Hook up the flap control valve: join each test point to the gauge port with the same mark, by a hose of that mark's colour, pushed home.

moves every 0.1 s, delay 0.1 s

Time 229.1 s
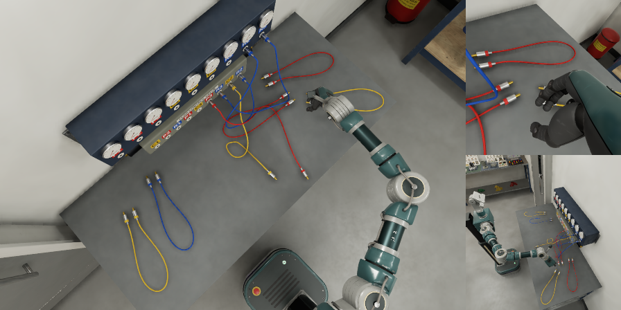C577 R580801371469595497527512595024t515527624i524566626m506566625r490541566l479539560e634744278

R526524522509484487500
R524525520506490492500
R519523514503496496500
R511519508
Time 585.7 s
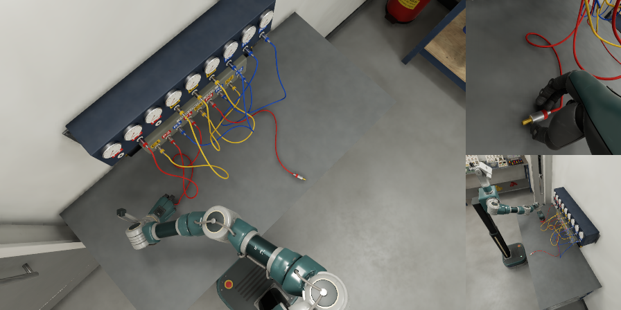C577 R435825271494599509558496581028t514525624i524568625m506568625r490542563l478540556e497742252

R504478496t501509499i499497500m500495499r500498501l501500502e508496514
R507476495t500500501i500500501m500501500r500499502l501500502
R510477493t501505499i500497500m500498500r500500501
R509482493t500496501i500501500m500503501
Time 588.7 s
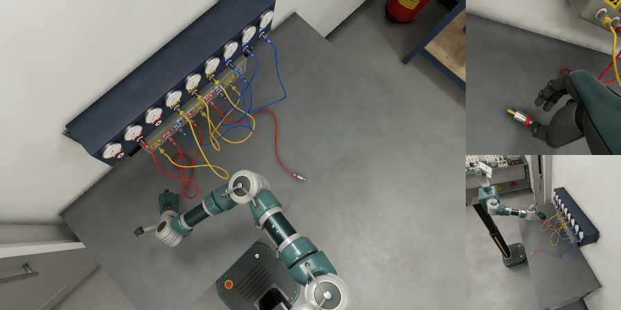C577 R438819272489599502482496598024t515527624i524566626m506566625r490540566l479539560e516732277

R492518498
R497517499
R499514498
R500512499
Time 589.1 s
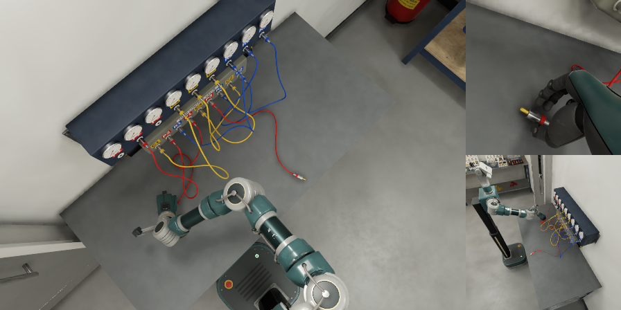C577 R435826271489599502483496598024t515527624i524566626m506566625r490540566l479539560e512737271

R500509499
R500507499
Rt501500501
R501507499
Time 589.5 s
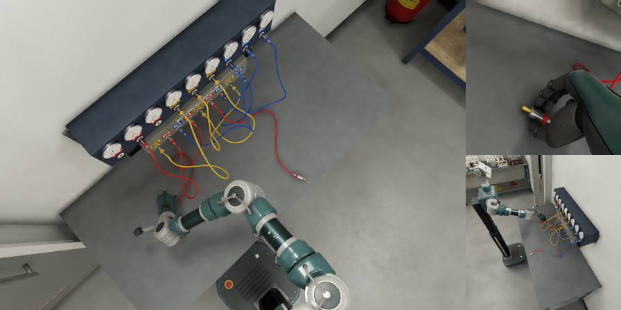C577 R435827271489599502482496598024t514527624i524566626m506566625r490540566l479539560e512738271

R501507499501500500500
Rm501500501
Rt502499501
Rt501504501i500494500m500495501
Rm500495500
Rt501505500i500494500m500494500
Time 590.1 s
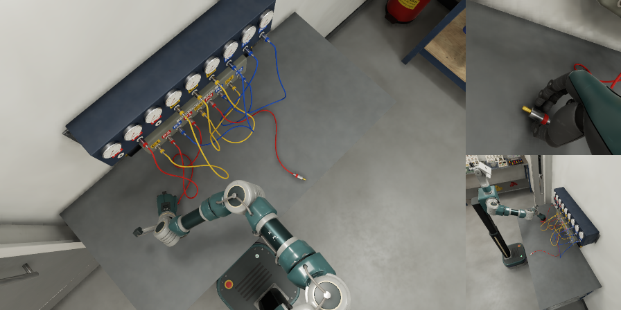C577 R435827271489599502482496598022t514528624i524565626m507565626r490540566l479539560e512738271

Rt501507500i500494500m500494500
Rt502507500i500494500m500494500
Rt502505500i500493500m500494500
Rt502508498i499496499m500497499
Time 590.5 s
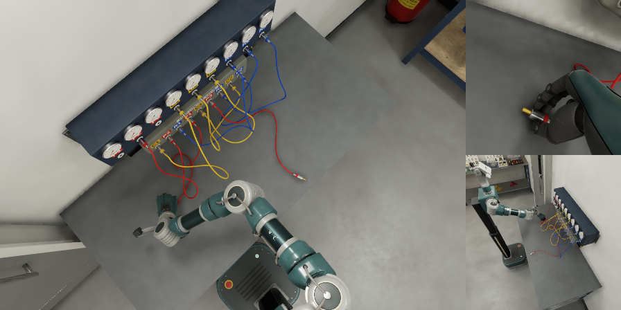C577 R435827271488599501482497598013t513530625i524558626m507558626r490540566l479539560e512738271

Rt503520494i498492497m499493496r500500498l500500498
Rt504530488i497488494m499489493r500500497l501500497
Rt505533487i497486494m499487493
R502504501t505533487i496486494m499486493r500500497l501501497
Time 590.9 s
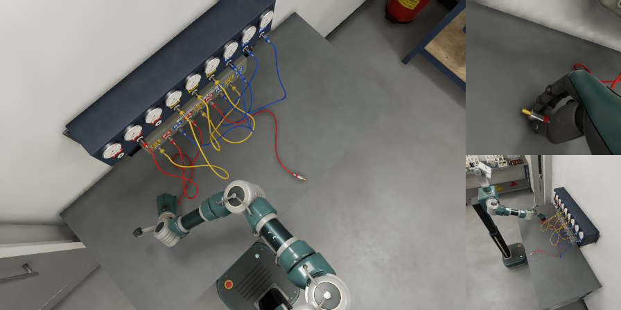C577 R435827271488599501482497598010t513531625i524555626m507557625r490540564l479539558e512738271

R502497502i496486494r500500497
R501487501l500500498
R501474499r500500497l500500498
R501461498499502500500
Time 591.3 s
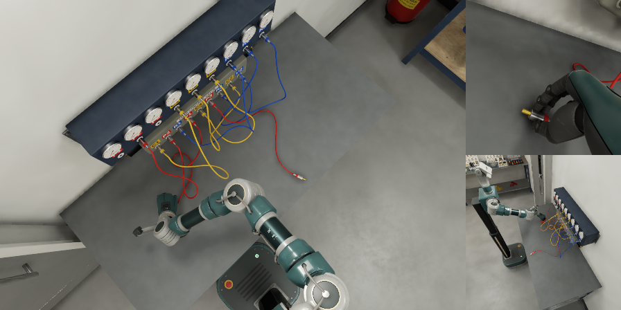C577 R435826272489599502482496598009t513532625i524555626m508557625r490540561l479540555e512737272

R502452500497505499500r500501497l500501498
R502447501493510499500
R502448502488517499500e507480512
R503451503483522500500r500501498l500501498
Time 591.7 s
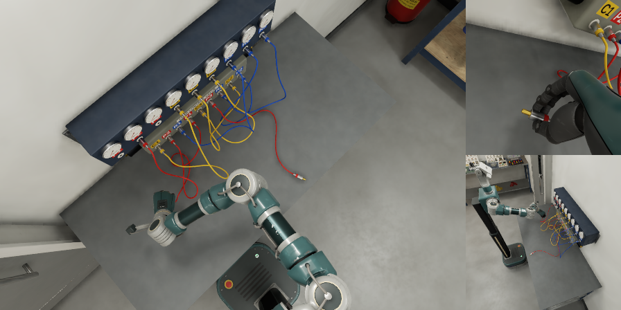C577 R436808272489599498489500599009t513532625i524555626m508557625r490541558l479541553e514727278

R503456503482523500500
R503459504482523502500
R503462503483524503500m497485492r499502499
R504463504483524505500
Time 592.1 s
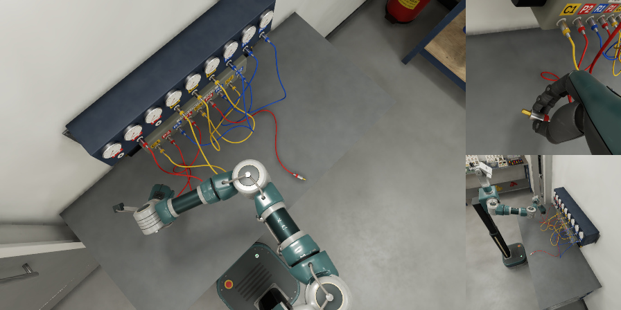C577 R437790273485597479519524595009t513532625i524555626m508557625r490541556l478542551e518721282

R505463504484523506500
R505463505484523508500
R505461505485523509500
R505457506486523510500
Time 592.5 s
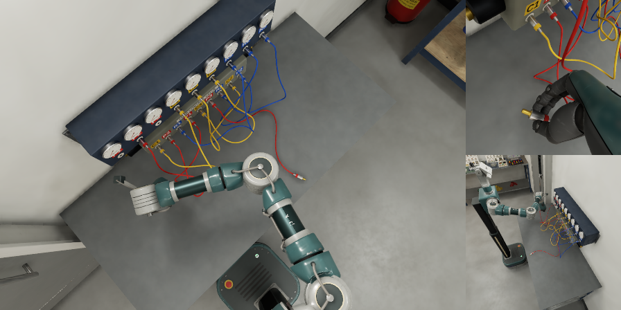C577 R438775275468588465545547576009t513532625i524555626m508557625r490543556l478542551e524718285

R504453507487522510500
R501453510490517508500
R498457513
R493468514499502501500
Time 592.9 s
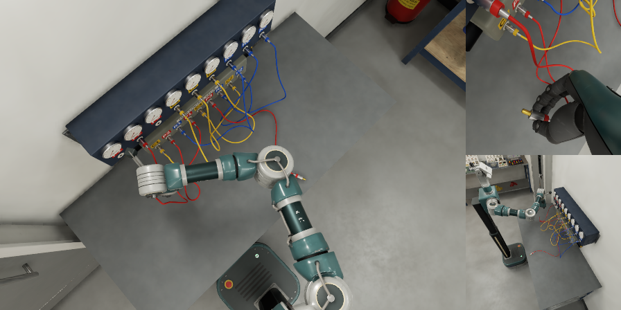C577 R438756279446576463557565551009t513532625i524555626m508557625r490543556l478542551e531715289

R490483515
R491495511500500500500
R495499506
hold
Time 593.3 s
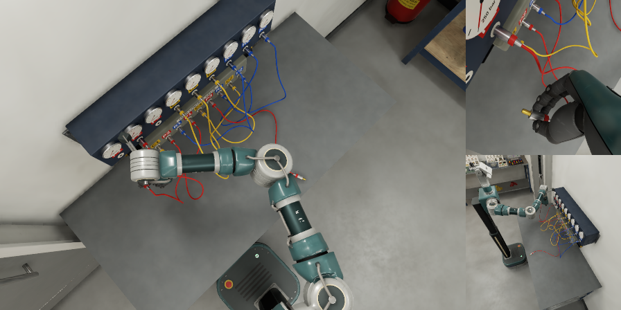C577 R435748285445575463557566549009t513532625i524555626m508557625r490543556l478542551e528710289

hold
hold
hold
hold
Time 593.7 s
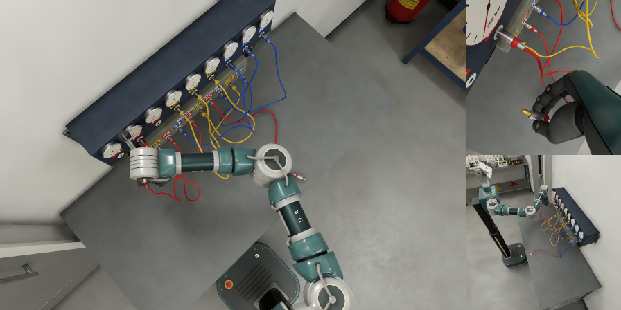C577 R435748285445575463557566549009t513532625i524555626m508557626r490543556l478542551e528710289

R499501497
hold
hold
hold
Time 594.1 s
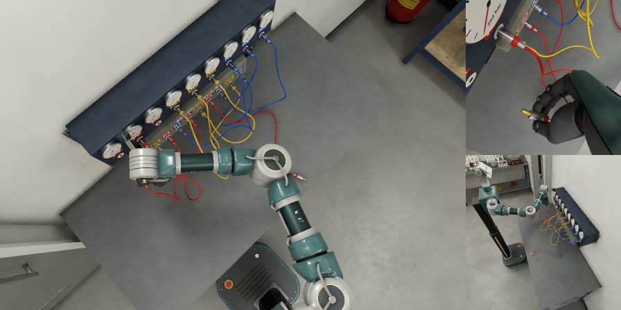C577 R435748285445575463557566549009t513532625i524555626m508557626r490543556l478542551e528710289

R494499505502504499500
R488499513503508498500
R481498519503510497500
R479499521503508498500
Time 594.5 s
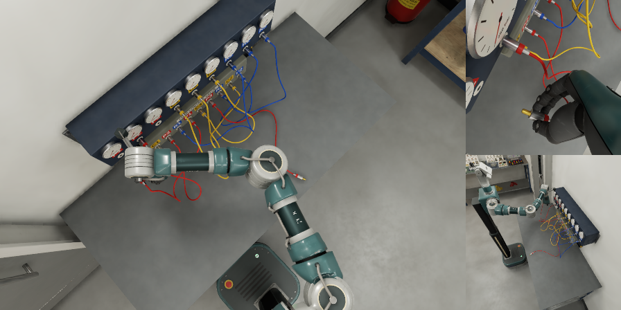C577 R432748289444577469561564547009t513532625i524555626m508557626r490543556l478542551e525709288

R479499521502505499500
R482499520
R486498515
R491498509t506531487i497487494m497484491
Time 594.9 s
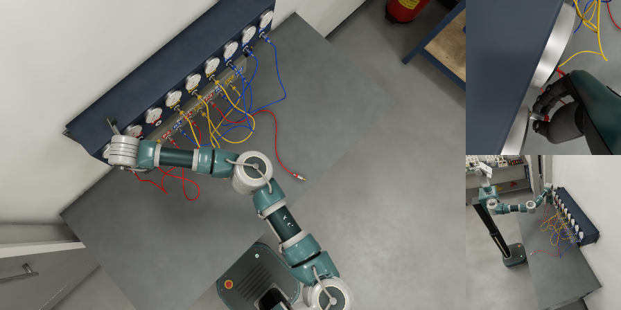C577 R423748298444578473565562544009t513532625i524555626m508557626r490543556l478542551e516706283

R494500505
R495500504
R496499502m502486492
R497499501
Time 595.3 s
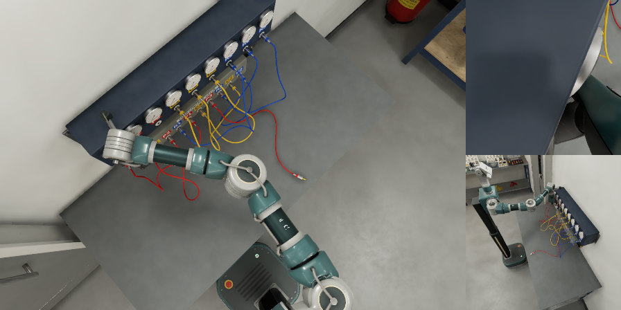C577 R421748301443578474565562544009t513532625i524556626m503557625r490543556l478542551e512705280

hold
Rm498484492
hold
hold
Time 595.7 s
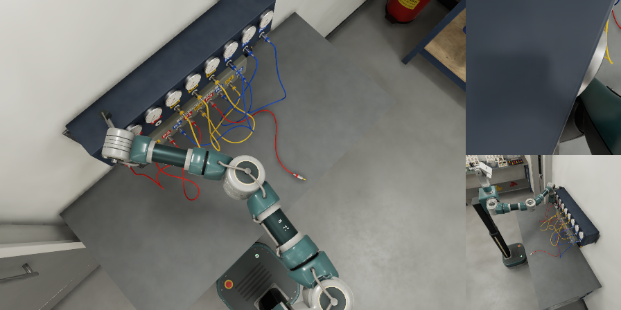C577 R420748301443578474565562544009t513532625i524556625m506558625r490543556l478542551e510704280

hold
hold
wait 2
R501499499t505530488
hold
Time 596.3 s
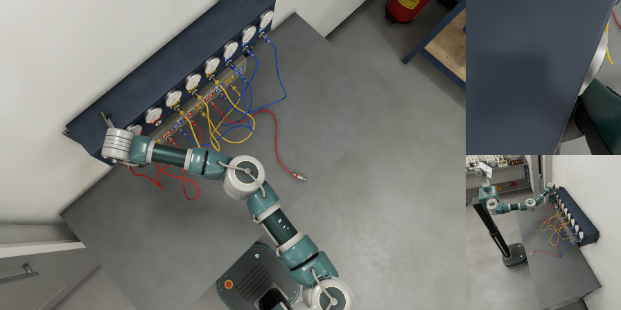C577 R420748301443578474565562544009t513532625i524556625m504557625r490543556l478542551e510704280

hold
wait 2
R499499498t506539481i496481492m500480488
R498499499t507542479i495480491m500478487
R496499500
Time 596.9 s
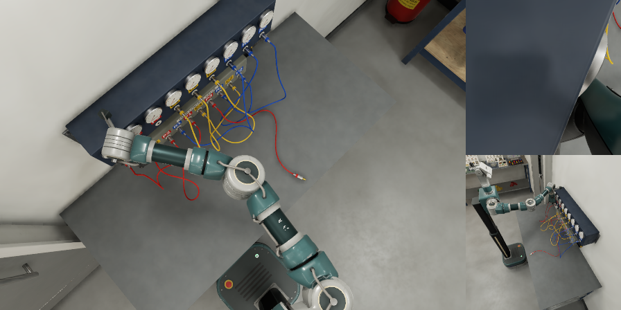C577 R420748302443578474565562544009t512532625i526555625m505557625r490543556l478542551e510704280

R494498500t508542478i491484492
R494498500
R494498500i495481491
R495499499t512541479i499479490
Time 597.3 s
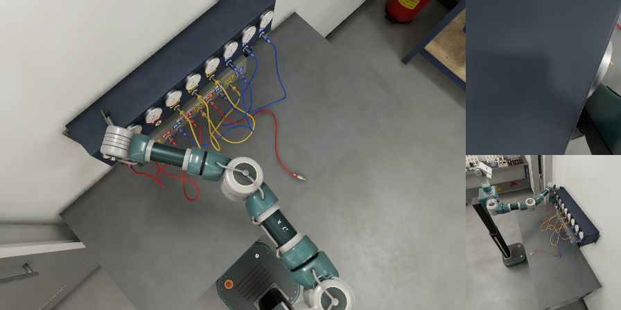C577 R419748303443578474565562544008t509533624i520555625m507558625r490543556l478542551e509704278

R495499499
hold
hold
hold
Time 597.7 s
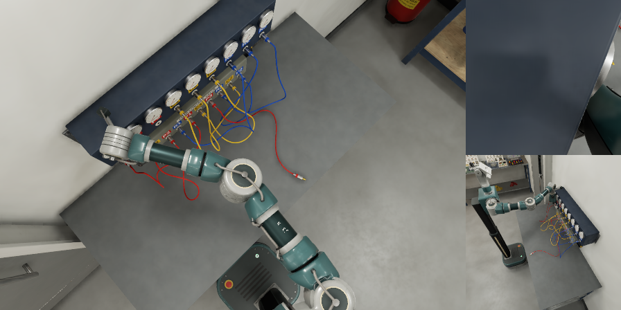C577 R419748303443578475565562544008t509533624i524555625m507558626r490543556l478542551e508704278

R495499498t512542478m497476485
R494500497t513543477
hold
R494499498
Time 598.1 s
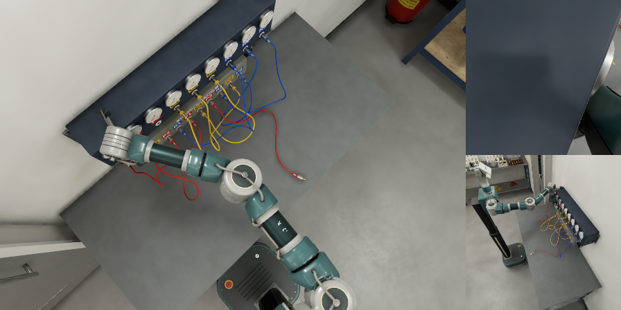C577 R419748303443578475565562544008t510533624i525555625m507558626r490543556l478542551e508704278

R494499498
hold
Rt511544476m497478488
hold
hold
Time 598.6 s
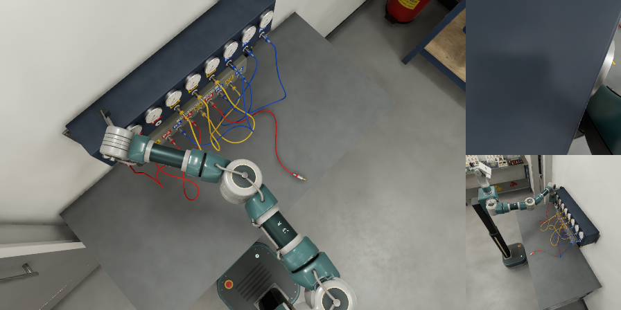C577 R419748303443578475565562544008t510533624i525555625m507558626r490543556l478542551e507704277

R498499498t506524491i497489495m498488494
R500498499t500499500i500499500m500499500
R501498499t500499500i500501500m500500499
Rt501498500i500501500m501501499
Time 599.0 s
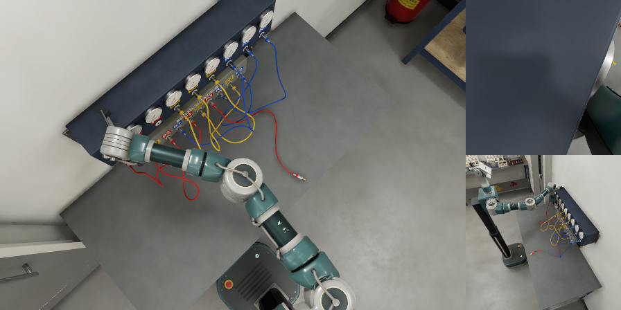C577 R419748303442578475565562544009t509533624i525556626m507559626r490543556l478542551e508704278

R500498497t501498500i500502500m500501499
R501498496500500499500t501498500i500502500m500502500
R504498493504504502500t504493500i499510500m500507500r500498504l500499503
R508499488509508505500t506492500m499507500r500499504
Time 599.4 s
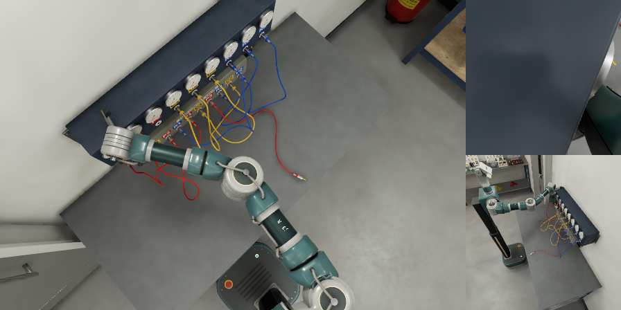C577 R419748303442578475565562544014t509530624i525558626m507561626r490543556l478542551e509704279

R512500484516513509500t505495500m499505499r500498507l501498506
R513501481520516512500t503500500
R510501482523518514500t501502500r500500504l500500503e521513509
R507502484524517515500r500500502l500500502
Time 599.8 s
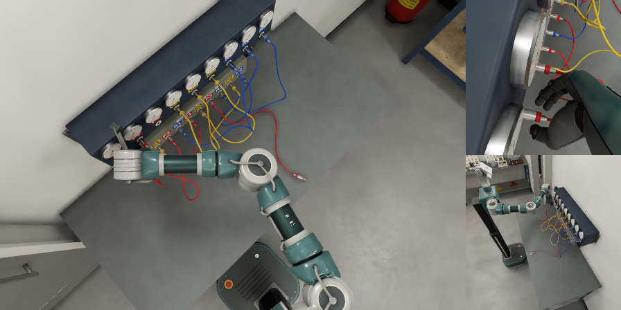C577 R423748299432573500565561546028t515524624i524567626m507568625r490541562l479539557e520707286

R503503487525517514500t500501500r500500502
R502503490526516514500
R501503492527515513500l501500501e485504492
R500504493528514513500r500499501e478494489
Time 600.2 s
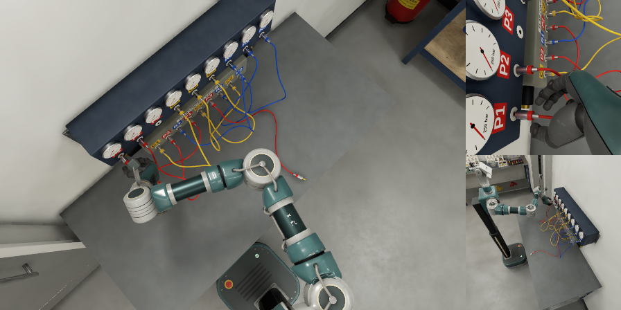C577 R424748296423551538564557551027t515526624i524567626m506568625r490541565l478539558e522711286

R499503493528514513500e471485485
R499504494528513512500e464484479
R499503496525510510500e468489479
R499502497520508508500e473495480
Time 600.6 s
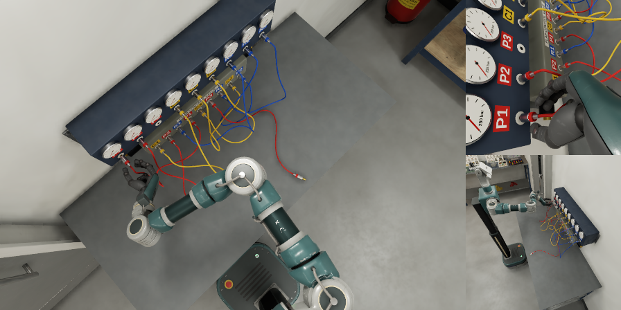C577 R424749295427518566565547560027t515526624i524567626m506568625r490540566l479539559e511707280

R500501498511505505500
hold
R501500499
hold
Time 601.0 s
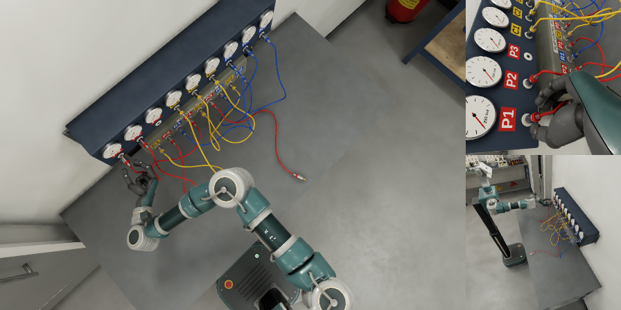C577 R424749295431499572566541563027t515526624i524567626m506568625r490540566l479539559e504706275

hold
hold
hold
hold
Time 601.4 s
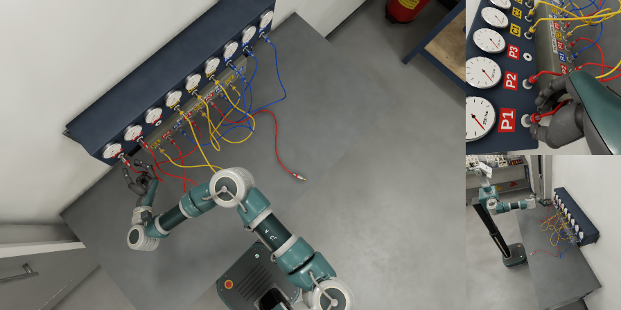C577 R424749295431500573566541563027t515526624i524567626m506568625r490540566l479539559e504706275

hold
Ri499500499m499500500
Rt501513500i497491500m497490501
hold
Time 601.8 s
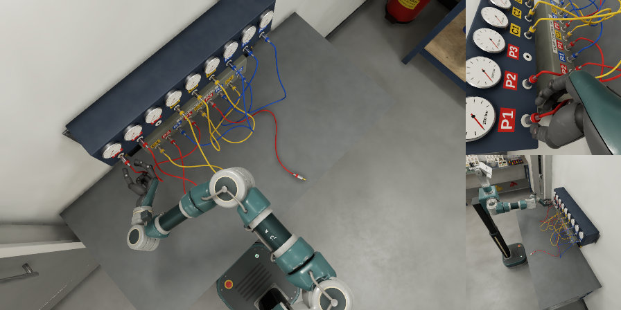C577 R424749295431500573566541563027t515526624i524567626m506568625r490540566l479539559e504706275

Ri498491500m499488500
Ri499493499
hold
Ri500497500
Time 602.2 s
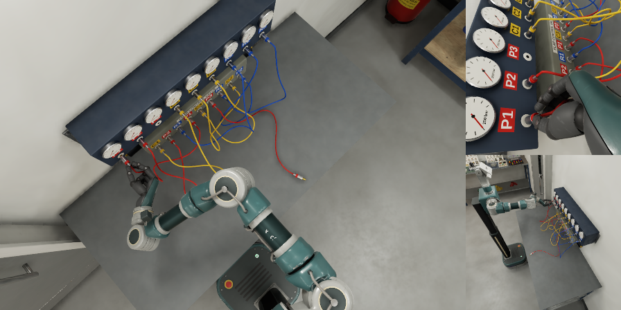C577 R424749295431500573566541563003t516538624i521557626m504555626r490540566l479539559e504706275

hold
hold
hold
R498499500500500499500e496495497
R495498501e495494496
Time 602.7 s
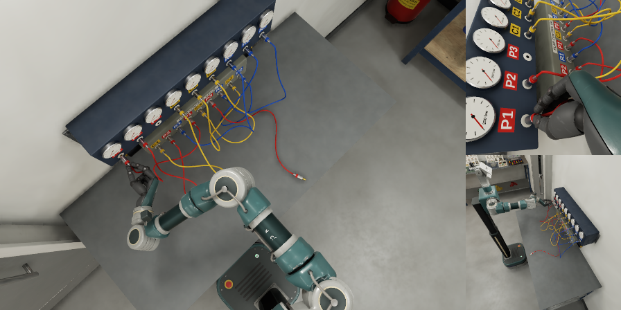C577 R424749295431500573566541563001t516539624i521554626m504555626r490540566l479539559e504706275

R494497503e495494496
R495498504e495494498
R496498505m500499499
R494498506t500502500
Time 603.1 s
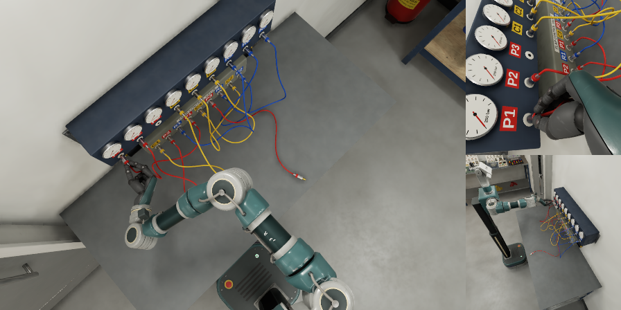C577 R423749296431501573567541563001t516538624i521554626m504553624r490540566l479539559e502703273

R493498507t499503500m499502502
R492498508t499505500m499505504
R491498510t498506499
R490498512t498507498m500505505
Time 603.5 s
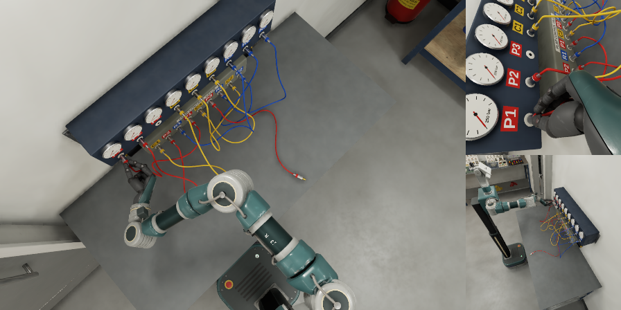C577 R422748297431501573567541563000t516539625i521554626m504553623r490540566l479539559e502703273

R490498512t498506497m501504505
R490498513
R489497513
R490497512t496501499m500503504
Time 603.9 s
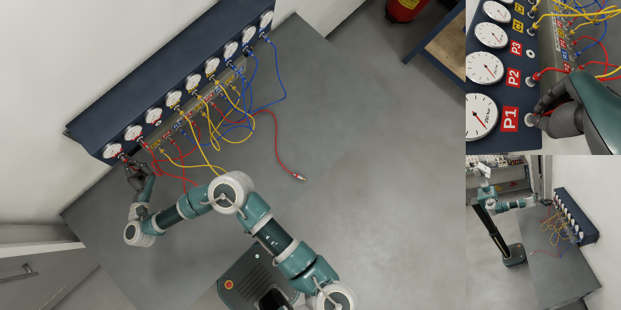C577 R422749298431502572567541562000t517538625i521554625m504552623r490540566l479539559e502704273

R493497506t496502499i501501500m499505505
R497497501t495503499
R499498497t495505499m499507505
R500498495t495506499m500508506
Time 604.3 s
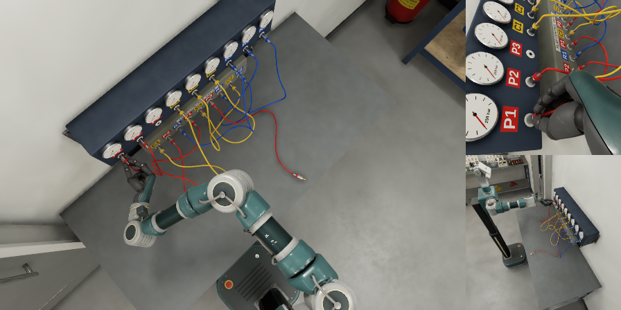C577 R422749297431501572567541563001t514538624i522555625m504553624r490540566l479539559e502703273

Rt497507498i499500500m500509505
R500499498
hold
hold
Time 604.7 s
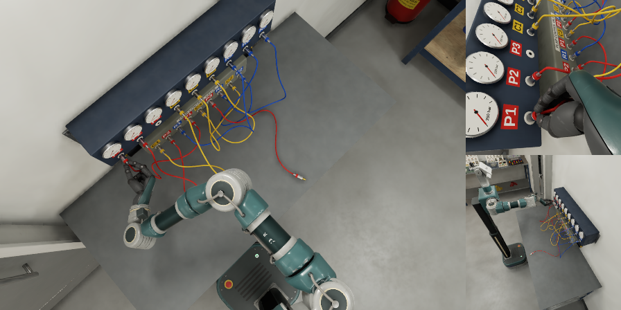C577 R422748296431501572566541563000t510542624i521555626m504557627r490540566l479539559e502703273

Rt501496500i500498499m500496496
Rt502494501i500497499m500494495
Rt505495501i503501500m502499498
Rt505491500i503509500m502508500
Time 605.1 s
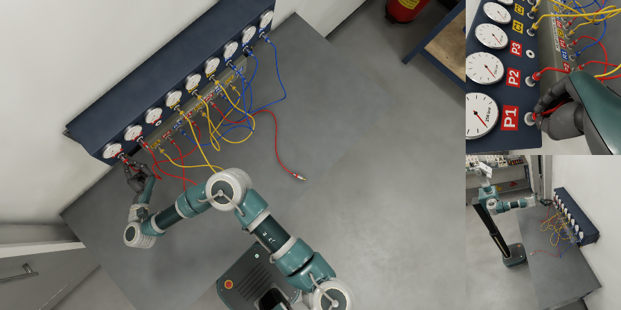C577 R422749297431501573567541563001t512538624i521554625m504554624r490540566l479539559e502703273

Rt503490500i503514500m502515501
Ri501510500m503515500
Rm501506500
Rm500499500
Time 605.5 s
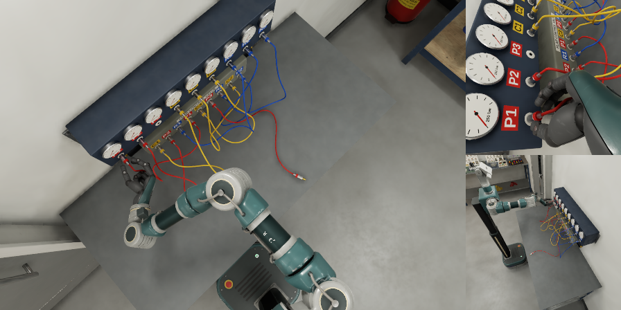C577 R422748297431500573566541563024t515528624i524566625m507569625r490540566l479539559e502703273

hold
R504497495
R509494491
R518486484
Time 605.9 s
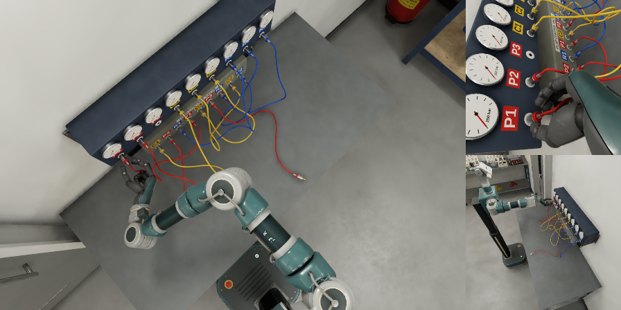C577 R423748296431501573566541563024t515527624i524566625m506566625r490540566l479539559e502703273

R524479477e505473503
R526473472e505469502
R523471471e502468498
R518475475e501471496
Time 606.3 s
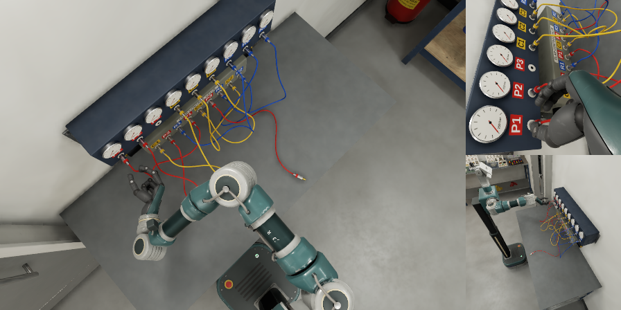C577 R432740287431501572566541563024t515527624i524566625m506566625r490540566l479539559e505694275

R513479481
R506488488
hold
hold
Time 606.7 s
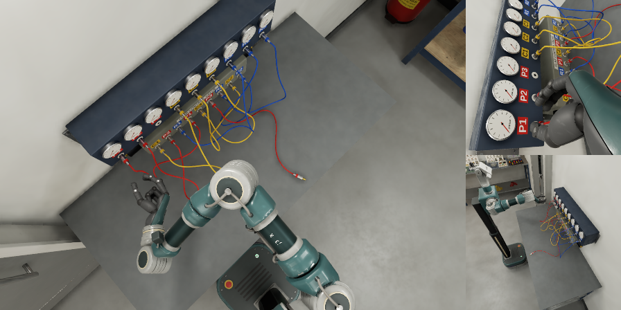C577 R437733281431501573566541563024t515527624i524566625m506566625r490540566l479539559e505685274

R500500498
hold
hold
hold
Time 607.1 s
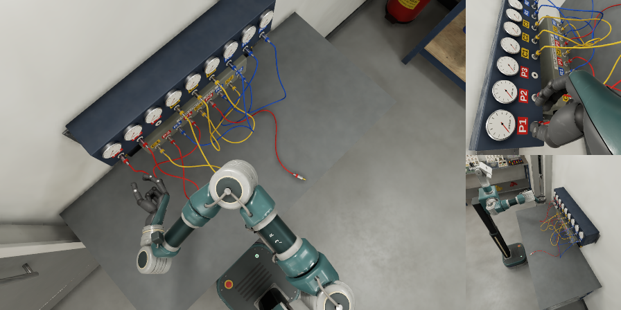C577 R437733281431501573567541563024t515527624i524566625m506566625r490540566l479539559e505685274

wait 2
B497498500
B486494500
B471487500
B457480500
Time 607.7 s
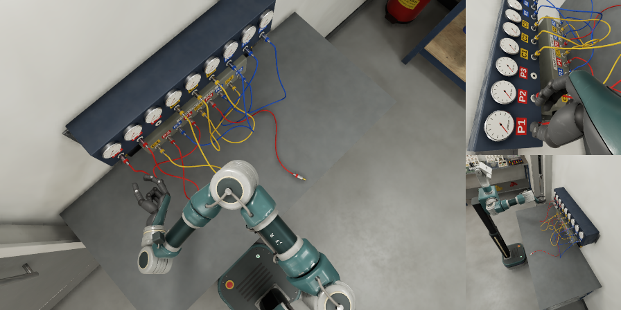C577 R438733281431501573567541563024t515527624i524566625m506566625r490540566l479539559e507685273

B448475500
B445474500
B449476500
B458480500
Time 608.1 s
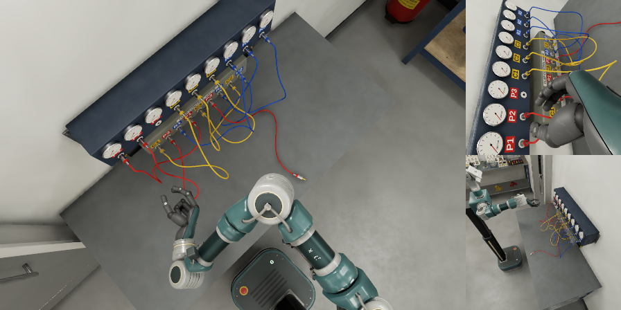C577 R461732271431500573566541563024t515527624i524566625m506566625r490540566l479539559e526685266

B472487500
B487494500
hold
hold
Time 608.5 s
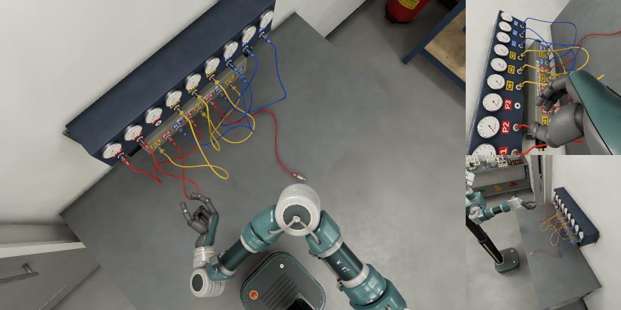C577 R472732267431500573566541563024t515527624i524566625m506566625r490540566l479539559e539686260

hold
hold
hold
hold
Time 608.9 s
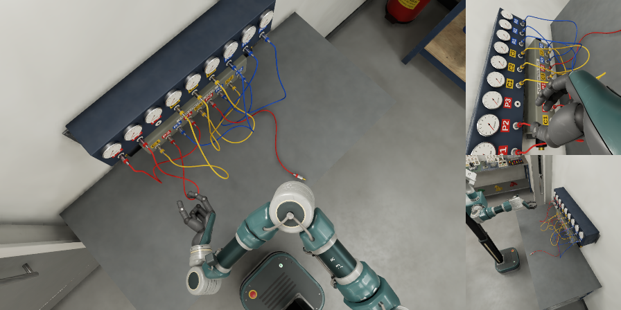C577 R470733268431501573567541563024t515527624i524566625m506566625r490540566l479539559e539686261

hold
hold
hold
hold
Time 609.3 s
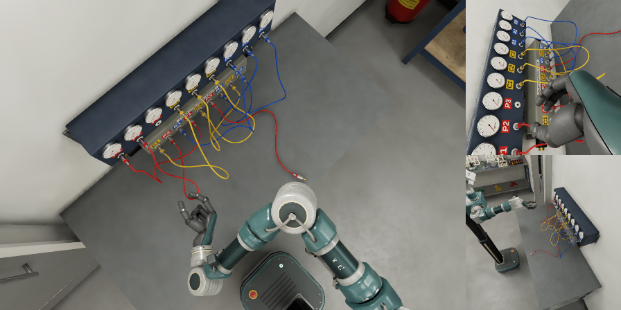C577 R471733268431501573567541563024t515527624i524566625m506566625r490540566l479539559e539685261

R509506501499504498500e498496497
R520514504497510495500e498498498
R530522507494517492500e499507501
R535527510490523490500e500512503
